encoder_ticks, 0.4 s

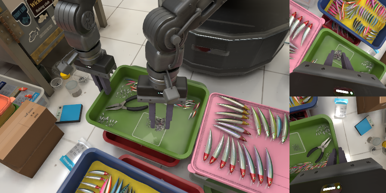R joints 3 61 -17 75 -6 41 -4, 595 -285 194, 0 1 -100, -3 -100 -1, 11. L joints -18 85 10 47 -45 52 -118, 662 -71 214, 22 3 -97, 28 -96 3, 28. Torso joints 34. Camera 892 14 692, -51 -27 -82, -37 93 -8
2077,2745,1854,2898,1974,2520,2004,11,1841,3012,2156,2580,1531,2639,711,28,34

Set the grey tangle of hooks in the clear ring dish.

2074,2746,1852,2898,1972,2520,2004,7,1849,3072,2202,2511,1524,2626,533,19,34
